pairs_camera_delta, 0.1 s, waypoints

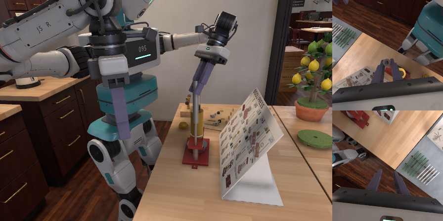R -98 40 471, 6 91 40, 29 37 -88, 42. L 107 -74 766, -39 91 15, -46 -33 82, 21. Base. Camera 571, -6 -91 -41

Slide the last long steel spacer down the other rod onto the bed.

R: position x=+0 y=+0 z=+0 | L: position x=+2 y=+37 z=+16 rotation rx=+0.1 ry=+0.0 rz=+0.0 grip=-21 | base forward=+0 left=+0 turn_left=+0.0
